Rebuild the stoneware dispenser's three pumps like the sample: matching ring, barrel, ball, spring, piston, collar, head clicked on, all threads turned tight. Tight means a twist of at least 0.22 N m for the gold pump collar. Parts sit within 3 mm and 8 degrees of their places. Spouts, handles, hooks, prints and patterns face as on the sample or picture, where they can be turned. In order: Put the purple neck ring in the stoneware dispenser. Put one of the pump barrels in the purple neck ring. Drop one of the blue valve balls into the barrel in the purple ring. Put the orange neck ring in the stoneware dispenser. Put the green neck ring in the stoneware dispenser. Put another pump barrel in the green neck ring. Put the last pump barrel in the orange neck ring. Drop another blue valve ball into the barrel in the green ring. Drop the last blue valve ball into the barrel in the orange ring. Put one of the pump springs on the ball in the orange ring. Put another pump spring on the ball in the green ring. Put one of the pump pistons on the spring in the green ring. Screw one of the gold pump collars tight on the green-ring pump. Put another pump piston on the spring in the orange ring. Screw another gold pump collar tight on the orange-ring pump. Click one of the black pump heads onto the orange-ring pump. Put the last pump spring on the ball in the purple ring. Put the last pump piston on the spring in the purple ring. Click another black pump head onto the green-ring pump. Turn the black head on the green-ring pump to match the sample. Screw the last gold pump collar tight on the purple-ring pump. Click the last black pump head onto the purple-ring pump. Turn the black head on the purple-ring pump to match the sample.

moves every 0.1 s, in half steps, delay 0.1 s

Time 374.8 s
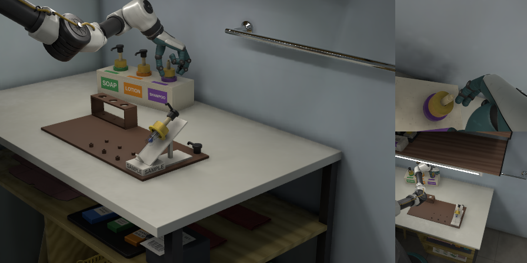C521 R477634747500600500592500538041t515517624i523572625m507576625r490540566l478539559e411589666

R522496526499498498500
R495496516
R476494505
R466494505502498499500
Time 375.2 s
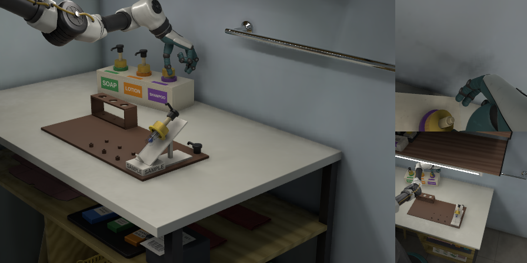C521 R481634752500600499592500539044t513516624i524576625m507576625r490540566l478539559e406582679

R464494512t504500500
R468494521t505500500
R476496528t506501500
R486496528t507502500
